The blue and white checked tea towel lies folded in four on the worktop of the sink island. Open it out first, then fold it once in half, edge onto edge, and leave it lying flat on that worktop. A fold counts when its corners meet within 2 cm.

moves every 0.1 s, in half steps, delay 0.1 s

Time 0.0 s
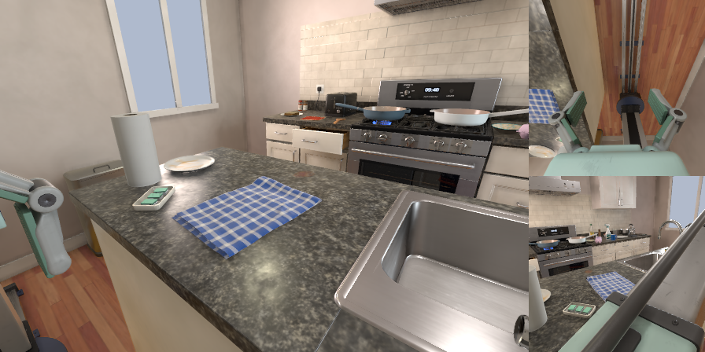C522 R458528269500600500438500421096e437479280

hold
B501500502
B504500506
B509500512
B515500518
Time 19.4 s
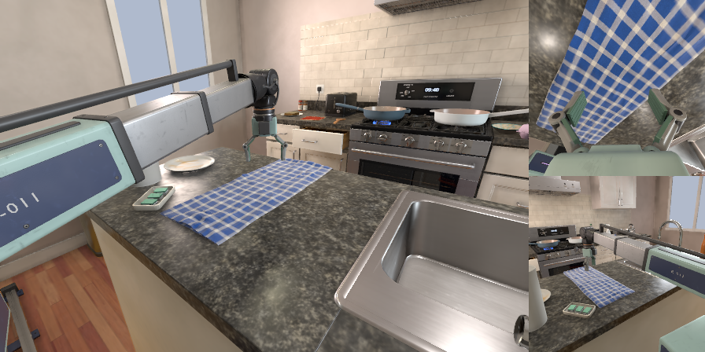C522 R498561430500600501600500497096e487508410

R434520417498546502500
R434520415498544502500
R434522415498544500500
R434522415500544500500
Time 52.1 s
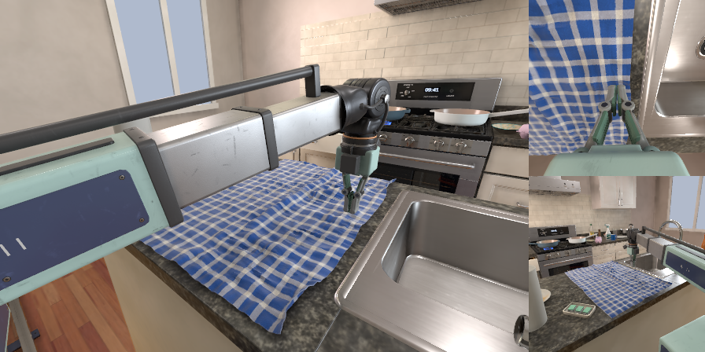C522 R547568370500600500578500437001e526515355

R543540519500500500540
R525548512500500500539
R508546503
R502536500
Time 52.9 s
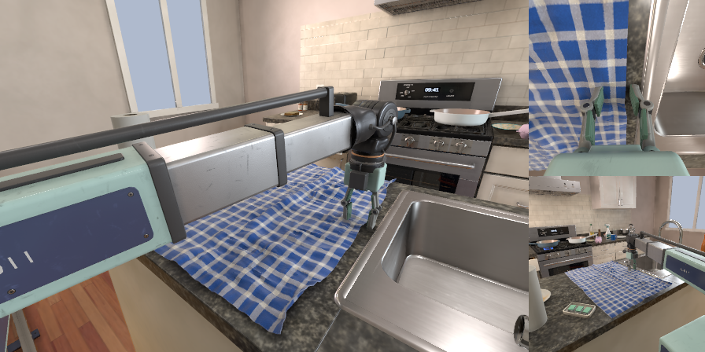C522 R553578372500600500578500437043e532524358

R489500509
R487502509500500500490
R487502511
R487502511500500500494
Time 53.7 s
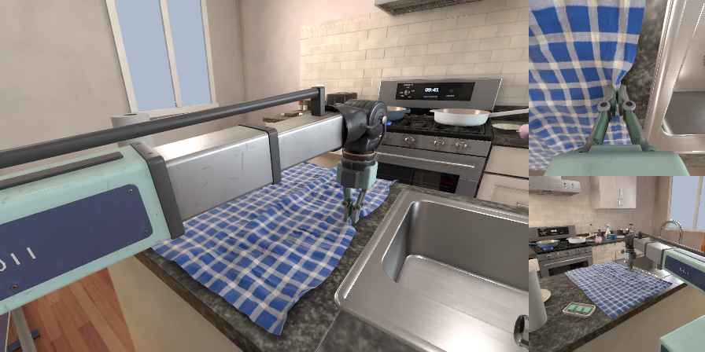C522 R549578375500600500578500437003e529524360

R498482502
R498464502
R496448502
R496446502
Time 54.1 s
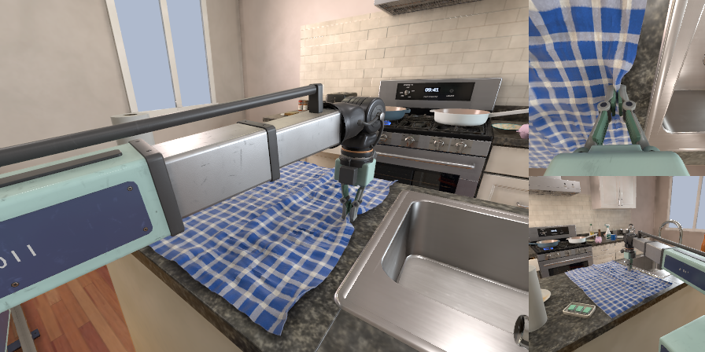C522 R548576376500600500578500437003e528521361

R498460502
hold
hold
R500498500
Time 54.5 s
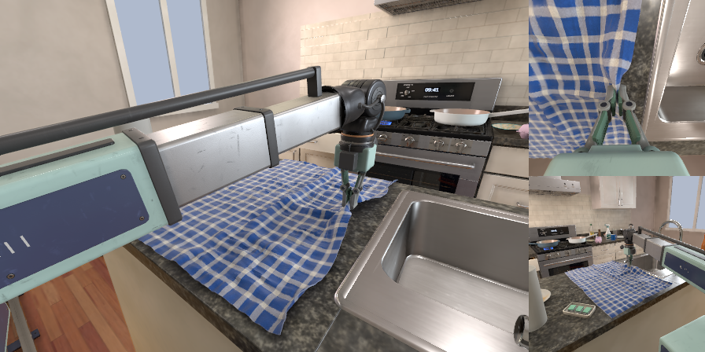C522 R548569376500600500578500437003e528515361

hold
hold
R485460513
R468422526500500498500
R449394540496500494500
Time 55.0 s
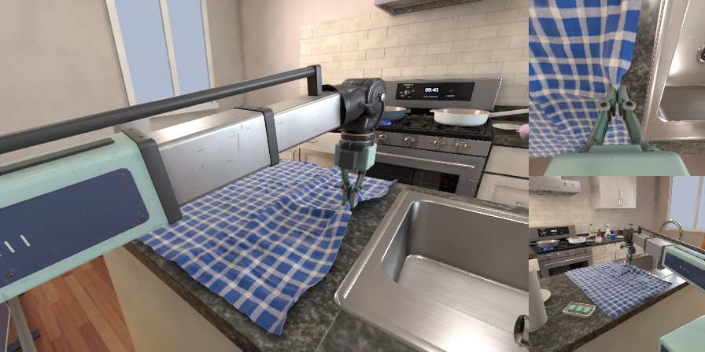C522 R548568376500600500578500437003e528514361

R438392548493500491500
R430402555491500489500
R423412561491500489500
R415424566491500487500
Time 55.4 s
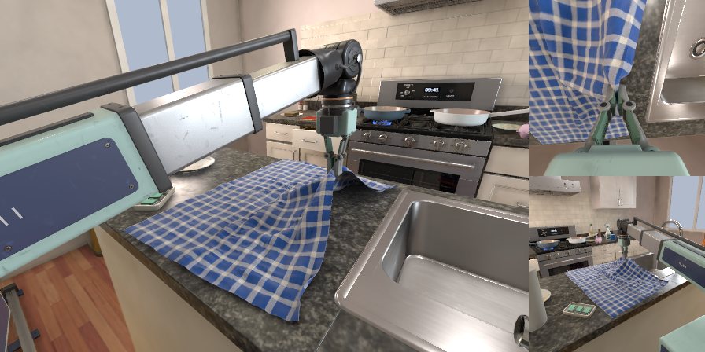C522 R539552383503600497578496437003e518499370

R408436571491500487500
R402452577491500489500
R400464579491500489500
R398478581491500489500
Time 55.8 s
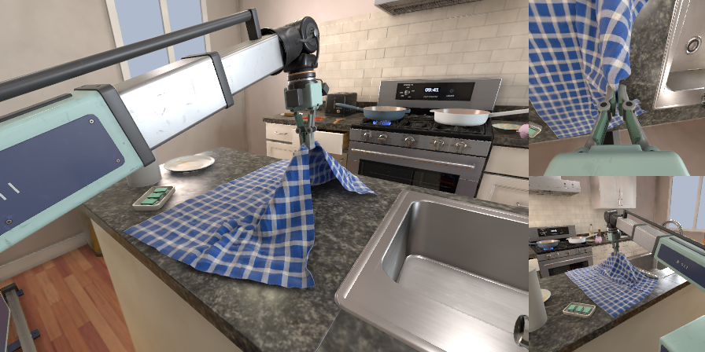C522 R525539394511599492577487438003e501489383

R398492581491500487500
R396508583491500487500
R398522581491500489500
R400536579491500489500
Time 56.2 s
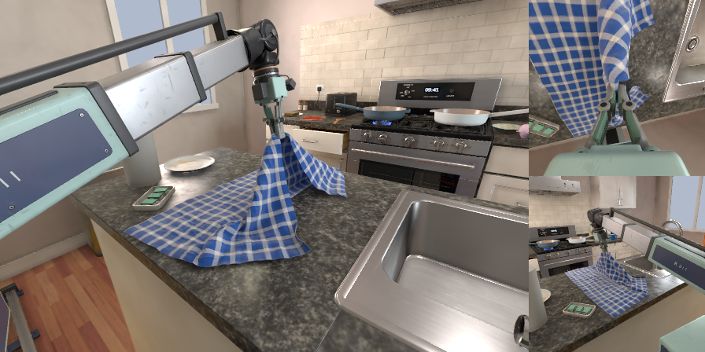C522 R506536410519597485576476439003e483488397

R404548575491500489500
R408564571491500487500
R415578566491500487500
R425592559491500487500
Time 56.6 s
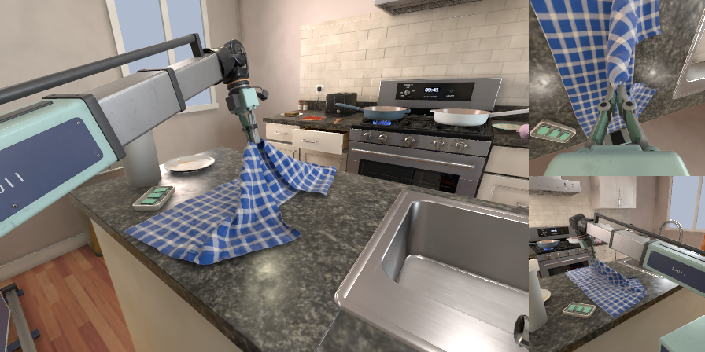C522 R489543423525595480574468441003e466496412

R434602551491500489500
R449608540493500491500
R462608531494500494500
R474600520
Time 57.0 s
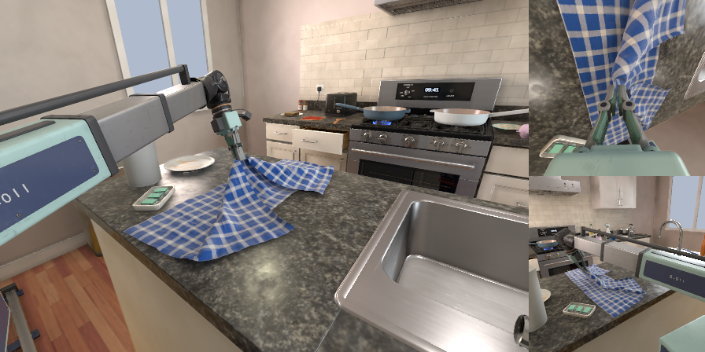C522 R478560432532591474571459443003e452511423

R483586513500500500540
R492550505500500500540
R498518502502500500540
R500498500502500500533
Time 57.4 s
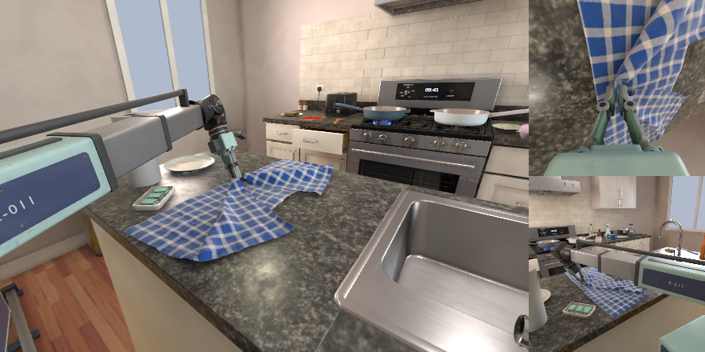C522 R474575435533590473570457443012e449525426

hold
hold
R500498500
hold
hold
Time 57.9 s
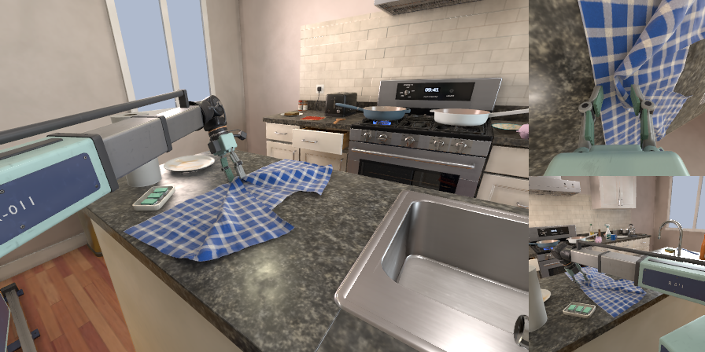C522 R474574435533591474570458443045e449525426

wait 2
R496464506
R495432510500502500493
R514428505504514502500
R538450495510528503500
